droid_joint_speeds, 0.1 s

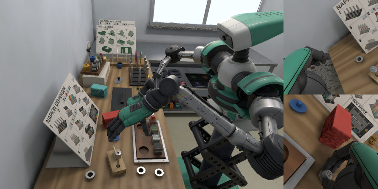R joints 79 51 -95 110 36 -56 67, 517 -129 22, 0 0 -100, 99 17 1, 15, tips 15 30 124, 24 59 126, 6 62 126, -10 40 63, -21 39 57. L joints 88 67 -58 101 71 -82 31, 558 321 303, 0 -1 -100, -100 0 0, 96, tips 15 12 123, 21 -106 124, 4 -106 125, -13 -107 122, -28 -104 102. Torso joints 238. Base. Camera 587 791 751, -11 -84 -53, -99 8 7

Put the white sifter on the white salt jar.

[0.00, 0.00, 0.00, 0.00, 0.00, 0.00, 0.00, 0.99, 0.000, 0.000, 0.000, 0.000, 0.000, 0.000, 0.000, 0.000, 0.000, 0.000, -0.001, -0.013, 0.005, 0.010, -0.013, 0.00, 0.00, 0.00, 0.00, 0.00, 0.00, 0.00, 0.00, 0.000, 0.000, 0.000, 0.000, 0.000, 0.000, 0.000, 0.000, 0.000, 0.000, 0.000, 0.000, 0.000, 0.000, 0.000, 0.000, 0.000, 0.000, 0.00]
